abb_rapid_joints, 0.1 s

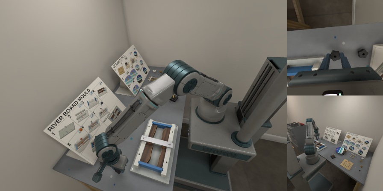R joints -50 46 -7 80 6 54 134, 484 437 53, 0 1 -100, 100 -4 0, 33. Torso joints 522. Base. Camera 249 604 704, 27 -70 -66, -96 -28 -9
MoveAbsJ [-50.1,46.2,-7.1,79.5,6.5,54.1,133.9], vmax, fine, tool0;
g_MoveTo 33.3;
Set_torso [522.4];
Set_base [0.0,0.0,0.0];

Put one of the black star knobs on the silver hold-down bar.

MoveAbsJ [-49.8,40.7,-7.4,86.1,6.3,53.1,132.8], vmax, fine, tool0;
g_MoveTo 23.3;
